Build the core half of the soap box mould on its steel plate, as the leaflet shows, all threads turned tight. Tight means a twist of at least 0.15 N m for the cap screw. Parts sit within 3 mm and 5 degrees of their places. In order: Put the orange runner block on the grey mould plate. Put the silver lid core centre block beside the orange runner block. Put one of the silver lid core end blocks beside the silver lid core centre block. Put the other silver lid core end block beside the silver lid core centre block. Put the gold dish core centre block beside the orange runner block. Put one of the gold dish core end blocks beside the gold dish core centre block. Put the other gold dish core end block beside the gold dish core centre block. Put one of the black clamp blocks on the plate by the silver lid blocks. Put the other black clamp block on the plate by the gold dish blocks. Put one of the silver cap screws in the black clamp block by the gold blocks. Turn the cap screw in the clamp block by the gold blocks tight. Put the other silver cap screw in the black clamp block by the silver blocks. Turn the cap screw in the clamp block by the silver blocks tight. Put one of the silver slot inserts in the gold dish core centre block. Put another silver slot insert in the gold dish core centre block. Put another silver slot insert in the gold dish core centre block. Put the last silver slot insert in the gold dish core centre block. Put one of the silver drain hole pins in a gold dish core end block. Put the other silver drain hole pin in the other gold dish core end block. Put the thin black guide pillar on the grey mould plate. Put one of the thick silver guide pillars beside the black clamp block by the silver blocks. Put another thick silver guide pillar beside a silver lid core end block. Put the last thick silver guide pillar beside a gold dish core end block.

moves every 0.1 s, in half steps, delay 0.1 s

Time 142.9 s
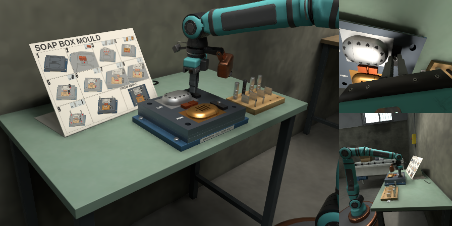C525 R526607529500600500544500590012

hold
hold
R499500498500500500510
R499500498500500500505
hold
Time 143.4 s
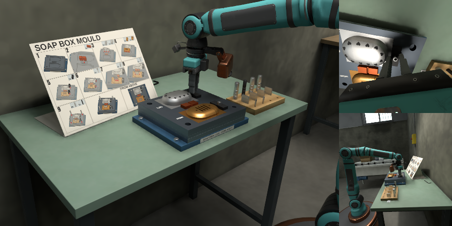C525 R526607530500600500544500590022

hold
R502498499500474500500
R502498499500430500500
R502498499500390500500
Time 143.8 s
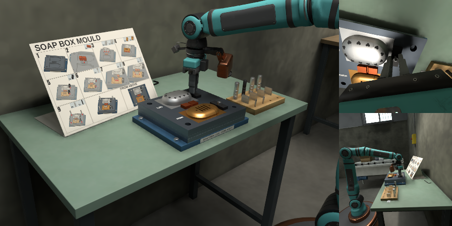C525 R526607529500600500538500592017

R502498499500366500500
R501498498500358500500
R501498498500354500500
R501498498500354500500
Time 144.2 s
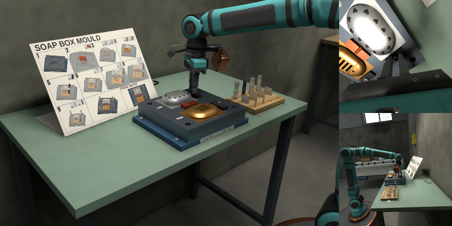C525 R526607529500600500466500594017

R502498499501354502500
R502498499501354502500
R502496499501354502500
R502496499502354499500
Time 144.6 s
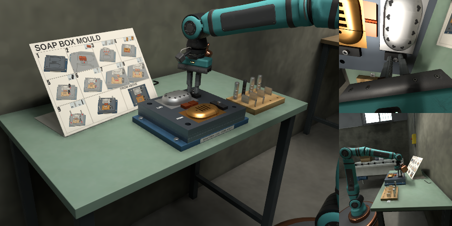C525 R526607529500600500407500538017

R502496499502354499500
R502498499500354500500
R502498499500354500500
R502498499500354500500
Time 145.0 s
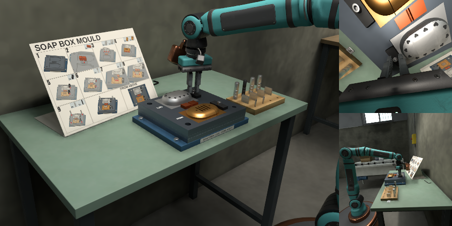C525 R526607529500600500410500457017

R501498498501354502500
R501498498500354500500
R502498499500354500500
R502498499500352500500
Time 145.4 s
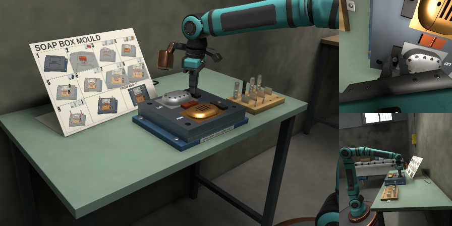C525 R526607529500600500472500404017

R502498499500352500500
R502498499500354500500
R502498499500354500500
R500498500500354500500
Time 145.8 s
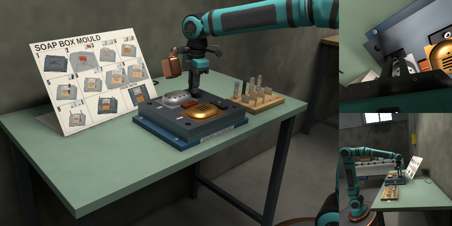C525 R526607529500600501552501415017

R502496499499354498500
R502496499499354498500
R502498499499354498500
R501498498500354500500
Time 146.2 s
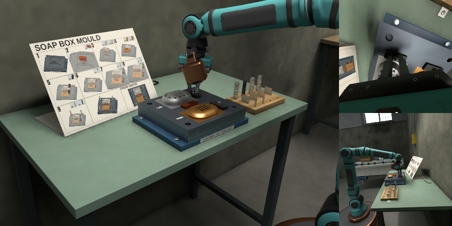C525 R526607529500600500598500482017

R499498498500354500500
R501498498500378500500
R502498499500424500500
R502498499
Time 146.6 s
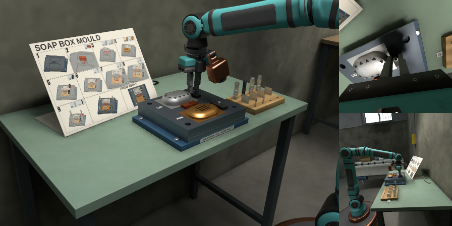C525 R526607529500600500583501556017

R502498499502490499500
R502498499502498499483
hold
R502498499500500500500
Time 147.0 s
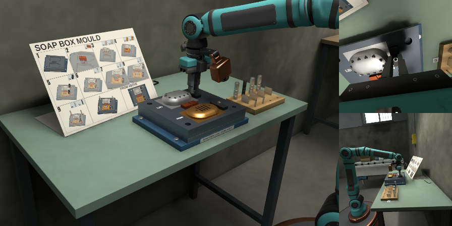C525 R526607529500600500578500563012

hold
R499498498500524500500
R499498498500570500500
R499498498500612500500
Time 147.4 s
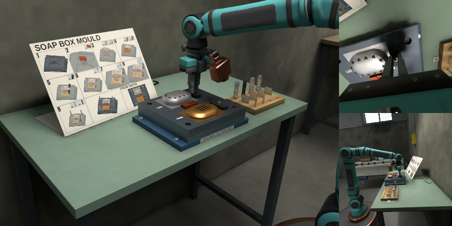C525 R526607529500600500582500558012

R499498498499636502500
R499498498499644502500
R501498498501646502500
R501496498501646502500
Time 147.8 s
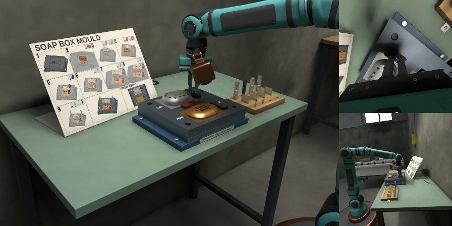C525 R526607529500600500599500487012

R501496498501646502500
R501496498499646502500
R501496498499646502500
R501496498501646502500
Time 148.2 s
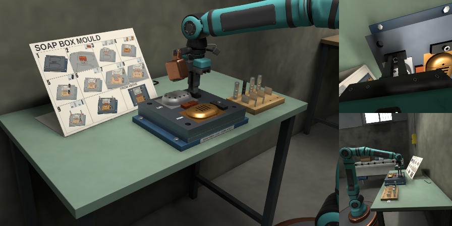C525 R526607529500600500557500418012

R501496498501646502500
R501496498501646502500
R501496498501646502500
R501496498500646500500
